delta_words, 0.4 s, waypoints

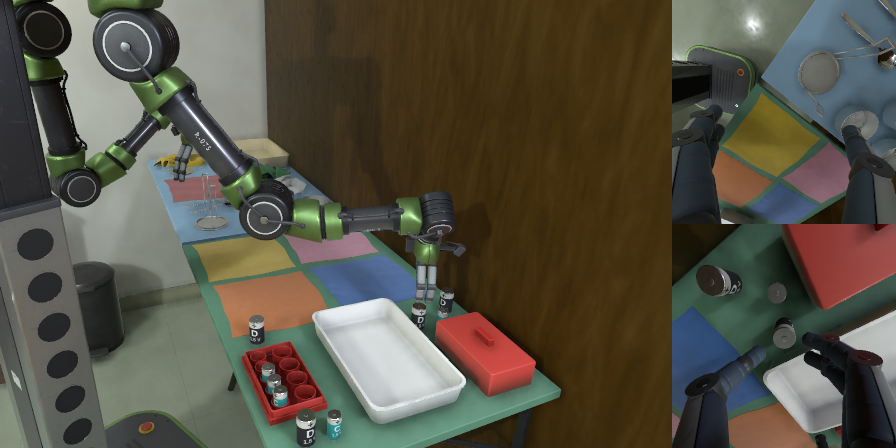R 217 621 1044, 0 100 0, -3 0 -100, 40, tips 0 -29 145, 12 28 146, -12 29 146. L -412 497 1520, 0 100 0, 52 0 85, 126, tips 0 75 145, 12 -74 147, -12 -74 147. Base. Camera 1523, 1 40 92, 100 -3 0

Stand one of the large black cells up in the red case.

R left 1 down 44 away 1 tipaway 0 open 1t500500500i500500500m500500500 L right 0 B500500500
